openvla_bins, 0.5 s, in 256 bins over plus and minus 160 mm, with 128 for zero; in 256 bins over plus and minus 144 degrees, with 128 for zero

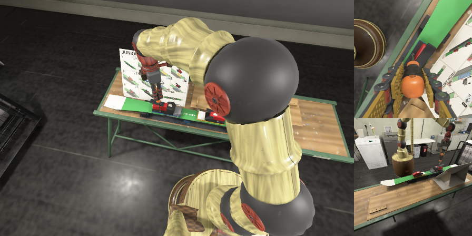R -101 -121 757, 1 46 89, -40 -81 42, 31. Base. Camera 867, 0 -46 -89

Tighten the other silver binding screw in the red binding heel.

128 126 129 128 151 171 42 128 128 128
